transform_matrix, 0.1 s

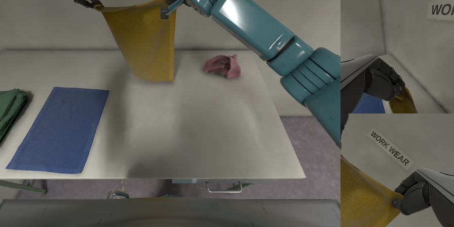R 687 6 1197, 58 21 -79, 74 26 62, 0, tips 12 45 122, 20 54 125, 4 57 125. L 688 243 1195, 63 -10 -77, -17 -99 -1, 0, tips 13 -43 123, 21 -51 124, 3 -55 126. Base. Head 0 57. Camera 114 0 1425, 54 0 -84, 0 -100 0
right matrix: -0.329 0.744 0.582 0.687 0.944 0.257 0.205 0.006 0.003 0.617 -0.787 1.197; gripper: 0.000; thumb: 0.012 0.045 0.122; index: 0.020 0.054 0.125; middle: 0.004 0.057 0.125
left matrix: 0.757 -0.167 0.631 0.688 -0.131 -0.986 -0.103 0.243 0.640 -0.005 -0.769 1.195; gripper: 0.000; thumb: 0.013 -0.043 0.123; index: 0.021 -0.051 0.124; middle: 0.003 -0.055 0.126
base: 0.000 0.000 0.000
head: 0.000 0.998

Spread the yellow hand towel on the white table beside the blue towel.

right matrix: -0.362 0.750 0.554 0.665 0.932 0.289 0.218 0.006 0.004 0.595 -0.804 1.176; thumb: 0.018 0.069 0.109; index: 0.020 0.035 0.116; middle: 0.004 0.047 0.121
left matrix: 0.780 -0.158 0.605 0.665 -0.125 -0.987 -0.097 0.243 0.613 0.000 -0.790 1.176; thumb: 0.019 -0.071 0.109; index: 0.019 -0.035 0.115; middle: 0.004 -0.044 0.120
